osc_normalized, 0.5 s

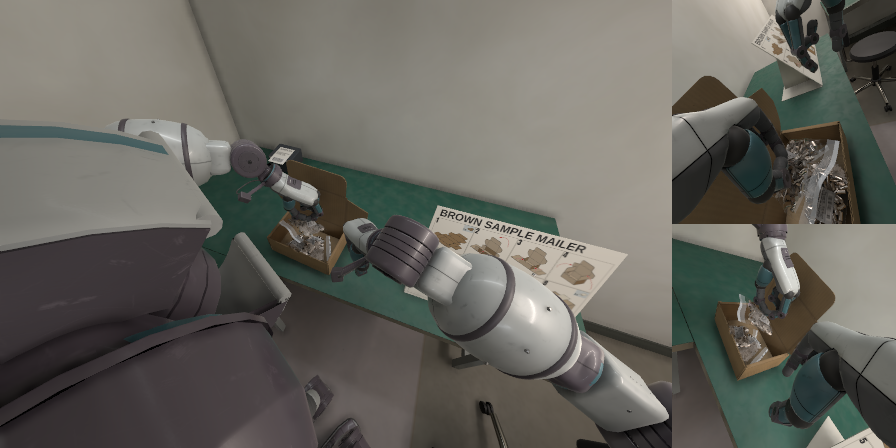R 333 233 1001, 0 0 -100, 47 88 0, 28, tips 21 24 154, 22 91 155, 8 55 93. L 333 450 957, 3 -3 -100, -77 64 -4, 0, tips 23 -51 136, 28 -64 136, 9 -56 78. Base. Camera 111 56 1513, 40 46 -80, 75 -66 0

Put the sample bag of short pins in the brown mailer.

[0.000, 0.000, 0.000, 0.000, 0.000, 0.000, 0.53, 0.000, 0.000, 0.000, 0.000, 0.000, 0.000, 0.000, 0.000, 0.000, 0.056, 0.018, -0.400, -0.001, -0.009, 0.175, 1.00, 0.000, 0.000, 0.000, 0.000, 0.000, 0.000, 0.000, 0.000, 0.000, 0.000, 0.000, 0.000]
